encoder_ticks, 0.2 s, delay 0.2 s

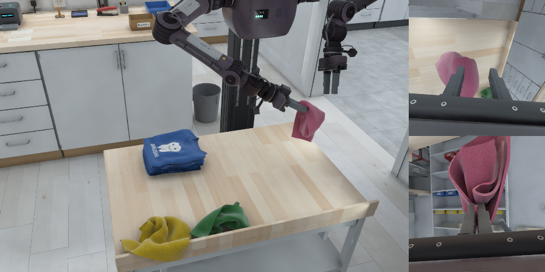R joints 76 52 -107 103 -5 12 64, 525 -12 1028, 30 86 -42, -95 31 -5, 4. L joints 106 41 -108 117 -61 -17 71, 517 94 1082, 46 -16 -87, 88 0 47, 40. Torso joints 831. Base. Camera 1561 -694 1713, -79 24 -56, 28 96 2
2913,2636,834,3221,1995,2189,2780,4,3259,2517,816,3381,1354,1856,2856,40,831,0,0,2048

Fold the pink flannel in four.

2997,2675,813,3308,1911,2079,2737,0,3274,2630,827,3421,1393,1906,2772,40,833,0,0,2048
